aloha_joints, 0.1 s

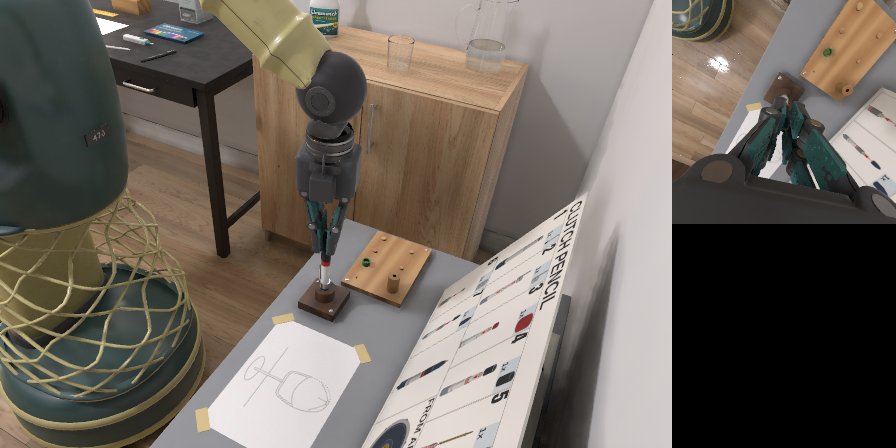R joints 149 -7 5 98 4 -51 83, 761 -121 146, 1 0 -100, 98 21 1, 8. Torso joints 458. Base. Camera 997 -677 642, -29 73 -62, 91 40 4
[2.606, -0.114, 0.087, 1.708, 0.071, -0.884, 1.442, 0.07, 0.458, 0.000, 0.000, 0.000]

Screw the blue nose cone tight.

[2.610, -0.203, 0.002, 1.709, 0.223, -0.897, 1.731, 0.00, 0.458, 0.000, 0.000, 0.000]
